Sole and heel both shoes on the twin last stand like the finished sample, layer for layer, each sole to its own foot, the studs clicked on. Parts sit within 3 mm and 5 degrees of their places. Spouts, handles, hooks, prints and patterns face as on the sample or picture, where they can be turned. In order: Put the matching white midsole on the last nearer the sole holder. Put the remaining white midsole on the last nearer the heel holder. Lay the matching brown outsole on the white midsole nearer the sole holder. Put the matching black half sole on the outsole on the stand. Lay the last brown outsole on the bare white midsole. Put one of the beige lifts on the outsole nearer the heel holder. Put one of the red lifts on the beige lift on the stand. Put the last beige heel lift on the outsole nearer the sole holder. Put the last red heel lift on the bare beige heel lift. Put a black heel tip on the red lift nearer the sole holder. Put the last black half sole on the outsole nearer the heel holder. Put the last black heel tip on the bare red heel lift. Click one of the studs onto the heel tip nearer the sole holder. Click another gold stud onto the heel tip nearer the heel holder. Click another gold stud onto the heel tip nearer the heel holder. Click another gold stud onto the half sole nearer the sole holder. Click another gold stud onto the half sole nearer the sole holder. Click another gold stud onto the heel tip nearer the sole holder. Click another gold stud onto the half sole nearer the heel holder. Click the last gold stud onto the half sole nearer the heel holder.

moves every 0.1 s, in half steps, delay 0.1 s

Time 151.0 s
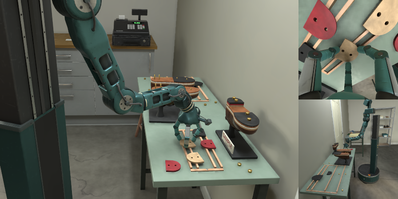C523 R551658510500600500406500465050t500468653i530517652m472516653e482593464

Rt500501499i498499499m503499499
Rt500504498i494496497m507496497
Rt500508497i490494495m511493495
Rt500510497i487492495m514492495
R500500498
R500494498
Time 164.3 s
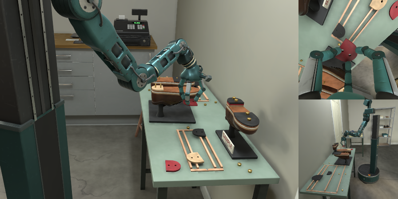C523 R552618536501600501402501482044t500470652i526515653m473516652e492580484

R438452579500502502500
R435460582
R433468584500502502500
R433476584
R433486584502502500500
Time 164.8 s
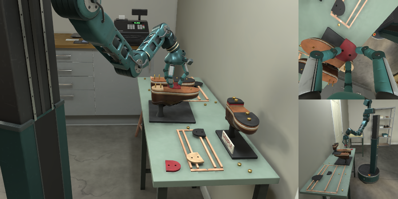C523 R535607558500600500401500483044t500470652i526515653m473516652e488572498

R433502582502504500500
R436514576
R452518559500502500500
R467518539
R485510520
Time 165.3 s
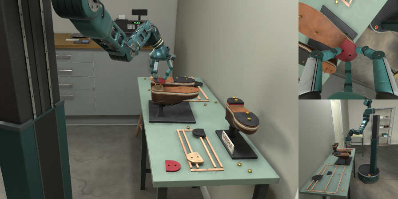C523 R519609576500600500401500486044t500470652i526515653m473516652e480561511

R495502505502500500500
hold
hold
hold
hold
R500506500500502500500
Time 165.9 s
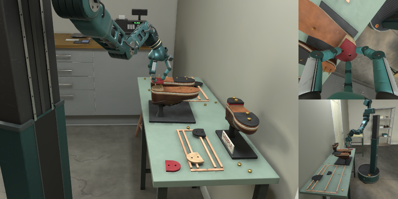C523 R518610578500600501401500486044t500470652i526515653m473516652e479560513

R500510500
R500512500498502500500
R500510500
R500510500
R500512500
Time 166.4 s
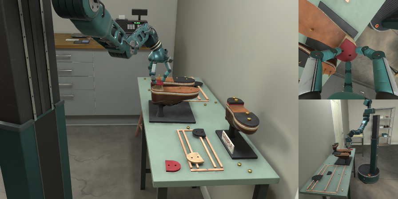C523 R518613578500600500401500487044t500470652i526515653m473516652e479559513

hold
hold
hold
R500508500
R500516500500500498500
